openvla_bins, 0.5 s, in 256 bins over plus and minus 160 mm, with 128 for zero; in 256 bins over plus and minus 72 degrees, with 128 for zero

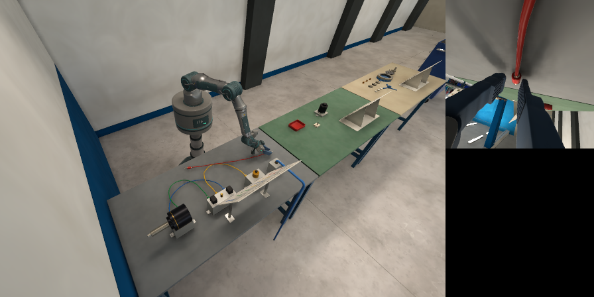R 370 14 1621, 74 31 59, -25 -69 68, 28. Base. Camera 1196, 2 -69 -72

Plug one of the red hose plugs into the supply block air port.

128 133 134 128 128 128 0 128 128 128
